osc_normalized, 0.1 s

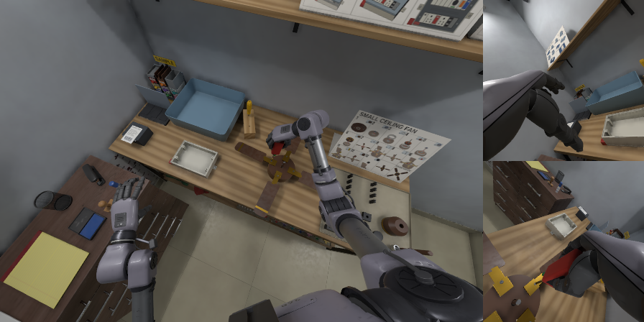R 522 -297 241, 1 -2 -100, 43 91 -2, 36, tips 14 21 124, 23 71 125, 5 72 125, -13 70 122, -32 66 110. L 449 279 328, 70 -12 -71, -70 12 -71, 96, tips 15 12 123, 26 -105 124, 5 -106 125, -16 -106 122, -40 -102 103. Base. Head -18 66. Camera 217 -19 915, 39 -13 -91, -31 -95 0

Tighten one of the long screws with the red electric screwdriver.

[0.000, -0.002, -0.005, 0.000, 0.000, 0.000, 0.57, 0.000, 0.000, 0.000, 0.000, 0.000, 0.000, 0.000, 0.000, 0.000, 0.000, 0.000, 0.000, 0.000, 0.000, 0.000, 0.000, 0.000, 0.000, 0.000, 0.000, 0.000, -1.00, 0.000, 0.000, 0.000, 0.000, 0.000, 0.000, 0.000, 0.000, 0.000, 0.000, 0.000, 0.000, 0.000, 0.000, 0.000, 0.000, 0.000, 0.000, 0.000, 0.000]
